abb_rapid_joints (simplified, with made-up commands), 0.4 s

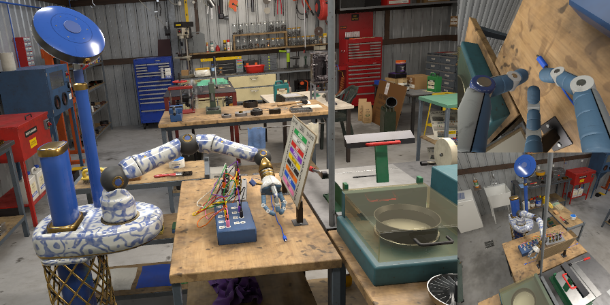R joints -27 71 -53 56 0 62 -90, 699 -130 996, 10 -75 -65, -4 65 -76, 18, tips 0 -17 146, 15 8 147, -15 8 147. Torso joints 579. Base. Camera 471 -1662 1685, 3 96 -27, 100 -6 -7
MoveAbsJ [-27.0,70.7,-53.2,55.7,-0.2,61.5,-90.3], v10, fine, tool0;
g_MoveTo 17.8;
Set_thumb [0.0,-16.6,146.4];
Set_index [14.8,8.3,146.6];
Set_middle [-14.9,8.4,146.9];
Set_torso [579.1];
Set_base [0.0,0.0,0.0];

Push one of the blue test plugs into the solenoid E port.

MoveAbsJ [-23.6,75.9,-52.4,51.9,2.2,58.8,-92.4], v150, fine, tool0;
g_MoveTo 17.6;
Set_thumb [0.0,-16.5,146.3];
Set_index [15.3,8.9,146.4];
Set_middle [-14.8,8.4,146.9];
